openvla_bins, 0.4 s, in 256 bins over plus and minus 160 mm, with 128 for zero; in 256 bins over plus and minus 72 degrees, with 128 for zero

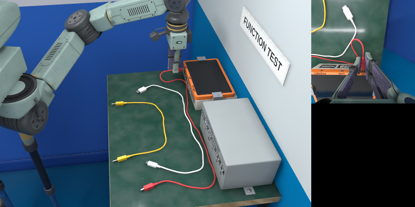R 68 -128 1097, 1 75 66, -14 -65 75, 10. Base. Camera 685, 0 -75 -66

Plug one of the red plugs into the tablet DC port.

137 127 129 128 129 127 0 128 128 128
